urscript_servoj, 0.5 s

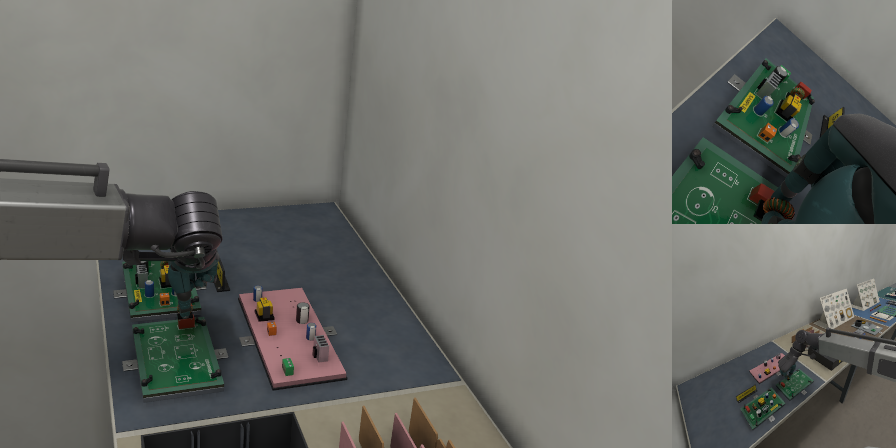R joints -9 80 176 37 -73 -86, 683 212 74, 2 -2 -100, 7 100 -2, 0, tips 15 38 121, 16 57 121, 7 33 70, -8 28 64, -17 31 56. Torso joints 693. Base. Camera 564 -831 758, 29 84 -45, 95 -29 8
servoj([-0.1595, 1.3913, 0.176, 0.6374, -1.2725, -1.5030])
rq_move(255)
set_thumb([0.015, 0.038, 0.121])
set_index([0.016, 0.057, 0.121])
set_middle([0.007, 0.033, 0.070])
set_ring([-0.008, 0.028, 0.064])
set_little([-0.017, 0.031, 0.056])
set_torso([0.693])
set_base([0.000, 0.000, 0.0000])

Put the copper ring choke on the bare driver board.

servoj([-0.1595, 1.3500, 0.182, 0.6437, -1.2611, -1.5451])
set_thumb([0.017, 0.051, 0.116])
set_index([0.018, 0.045, 0.117])
set_middle([0.007, 0.032, 0.071])
set_ring([-0.008, 0.028, 0.063])
set_little([-0.017, 0.031, 0.057])
